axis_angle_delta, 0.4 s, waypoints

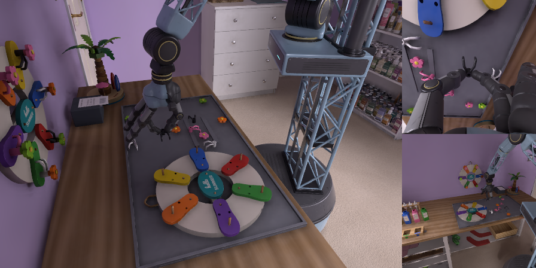R 587 428 94, 8 -4 -100, 90 44 5, 11, tips 0 -19 176, 30 115 165, 0 15 178, -30 111 167. Camera 416 1153 579, 5 -82 -57, -100 -6 1

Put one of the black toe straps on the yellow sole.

position: -2.0 10.6 0.0; rotation: -0.04 -0.04 1.00 35.7; gripper: 0.0; thumb: 0.0 0.4 -0.2; index: 0.0 0.2 -0.1; middle: 0.0 -0.6 -0.3; ring: 0.0 0.0 0.0
